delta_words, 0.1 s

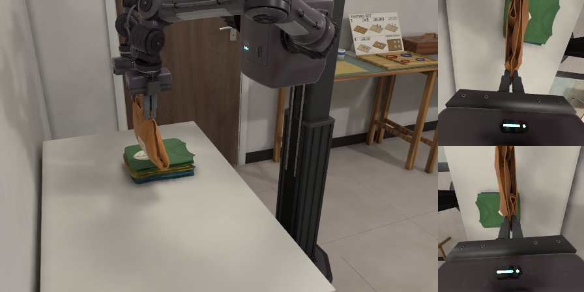R -246 408 1156, 6 99 -13, -91 0 -42, 5. L -184 408 1021, -6 99 13, 91 0 42, 5. Base. Camera 685, 1 44 90, 100 -1 0

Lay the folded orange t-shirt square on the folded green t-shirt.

R left 3 down 1 away 3 tipleft 1 close 2 L left 3 down 1 away 3 tipleft 1 close 2 B500500500
